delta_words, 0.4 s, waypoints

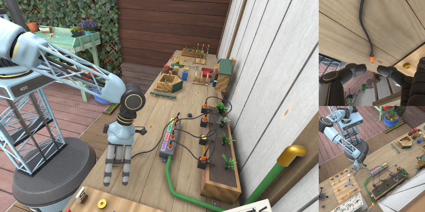R -160 533 396, -30 93 -19, 31 -10 -94, 25, tips 0 -25 158, 30 125 157, 0 23 160, -30 123 159. Camera 586, 3 56 83, 100 -5 0

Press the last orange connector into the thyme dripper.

R left 4 down 10 near 6 ccw 4 tipleft 5 open 1t500500500i500500500m500501500r500502498
